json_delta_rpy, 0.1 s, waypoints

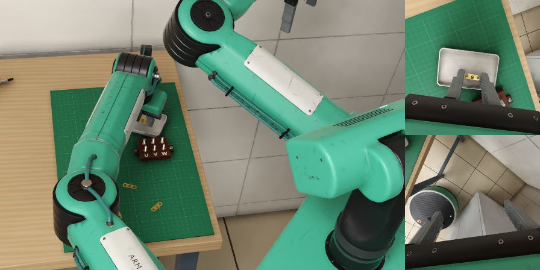R 408 -573 1110, 0 0 -100, 0 -100 0, 110. L 615 -309 863, 9 -31 -95, -97 -25 -1, 29. Camera 23 565 1969, 30 -61 -73, -83 -54 10

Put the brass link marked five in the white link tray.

{"right": {"position": {"x": 0.2, "y": 0.2, "z": 0.4}, "rotation": {"roll": -0.1, "pitch": -0.1, "yaw": 0.0}}, "left": {"position": {"x": 1.1, "y": -0.8, "z": -9.3}, "rotation": {"roll": -0.1, "pitch": 0.2, "yaw": -0.6}, "grip": 0.23}}
